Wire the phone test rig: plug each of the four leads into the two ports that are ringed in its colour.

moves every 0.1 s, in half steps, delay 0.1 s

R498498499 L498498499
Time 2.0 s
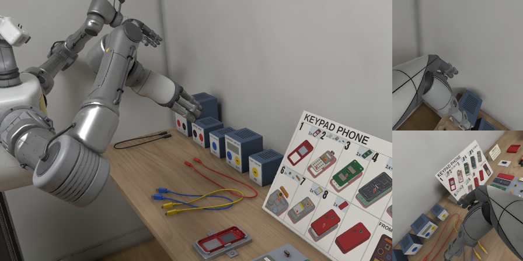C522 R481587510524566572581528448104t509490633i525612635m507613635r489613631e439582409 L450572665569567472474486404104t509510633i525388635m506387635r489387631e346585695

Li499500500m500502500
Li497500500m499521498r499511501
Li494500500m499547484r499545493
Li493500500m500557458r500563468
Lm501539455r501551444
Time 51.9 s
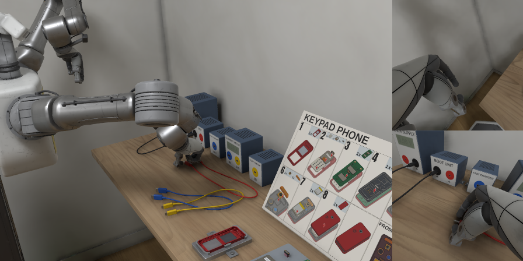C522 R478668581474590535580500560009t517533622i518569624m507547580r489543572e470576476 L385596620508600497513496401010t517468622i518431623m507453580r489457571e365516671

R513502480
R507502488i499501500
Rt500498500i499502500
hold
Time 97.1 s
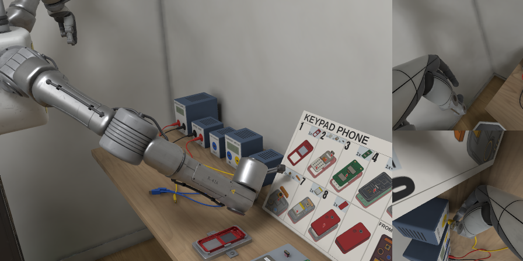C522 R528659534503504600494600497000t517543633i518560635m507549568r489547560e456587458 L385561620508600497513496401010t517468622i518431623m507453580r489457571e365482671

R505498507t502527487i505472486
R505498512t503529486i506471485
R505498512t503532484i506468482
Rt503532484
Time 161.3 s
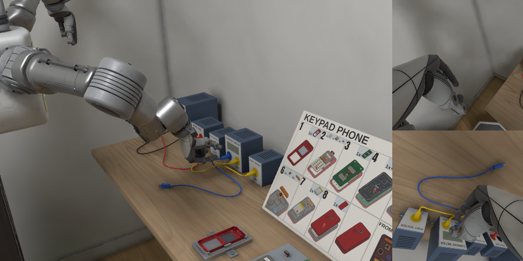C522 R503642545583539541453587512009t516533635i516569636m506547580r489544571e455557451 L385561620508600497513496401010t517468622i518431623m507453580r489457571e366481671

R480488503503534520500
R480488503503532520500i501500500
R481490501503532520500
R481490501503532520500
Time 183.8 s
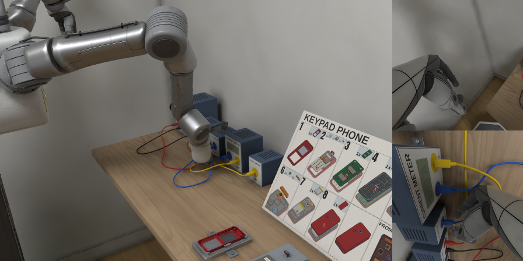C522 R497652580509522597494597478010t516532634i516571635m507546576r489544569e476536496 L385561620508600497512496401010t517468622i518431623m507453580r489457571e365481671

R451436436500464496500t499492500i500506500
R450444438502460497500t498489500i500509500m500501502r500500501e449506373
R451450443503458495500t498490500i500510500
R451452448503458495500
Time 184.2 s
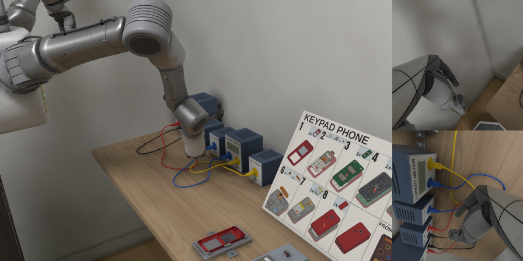C522 R486639566485522596503598478024t514523634i516579635m507547579r489544571e466534472 L385561620508600497513496401010t517468622i518431623m507453580r489457571e365481671

R450456450503458495500
R451456452503458495500
R451456452505458496500
R454456452504460497500
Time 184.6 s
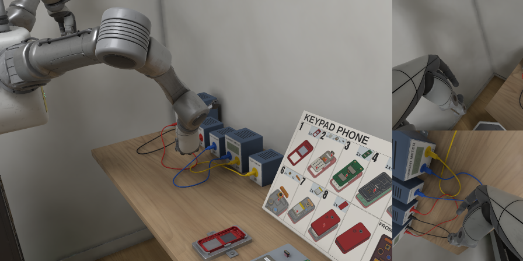C522 R476630555459522589513597482031t513518634i516584635m507547580r489544571e456535457 L385561620508600497513496401010t517468622i518431623m507453580r489457571e365481671

R455456452504460497500
R458458456504460497500
R465462465504466497500
R475472475504474497500
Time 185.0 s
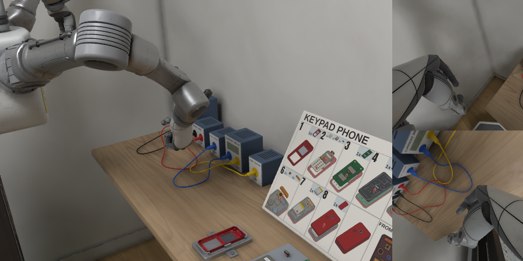C522 R466622545437521575519597488031t513518634i516584635m507547580r489544571e449533450 L385561620508600497513496401010t517468622i518431623m507453580r489457571e365481671

R485484490503484499500
hold
R497498501
hold
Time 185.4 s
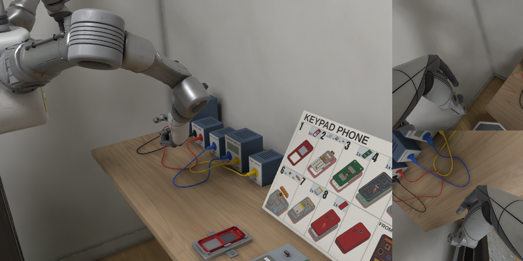C522 R464619542431520569521598492031t513518634i516584635m507547580r489544571e449533450 L385561620508600497513496401010t517468622i518431623m507453580r489457571e365481671

hold
hold
hold
hold
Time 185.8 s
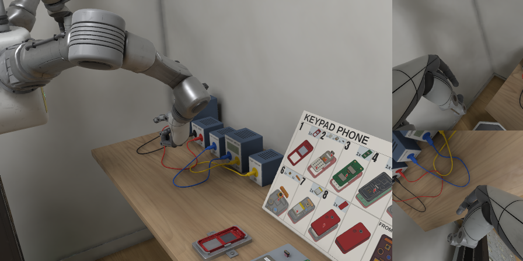C522 R464619542431520569520598492031t513518634i516584635m507547580r489544571e449533450 L385561620508600497513496401010t517468622i518431623m507453580r489457571e365481671

hold
hold
hold
hold
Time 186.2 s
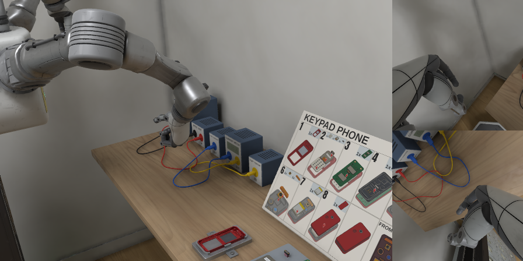C522 R464619542431520569520598492031t513518634i516584635m507547580r489544571e449533450 L385561620508600497513496401010t517468622i518431623m507453580r489457571e365481671

done
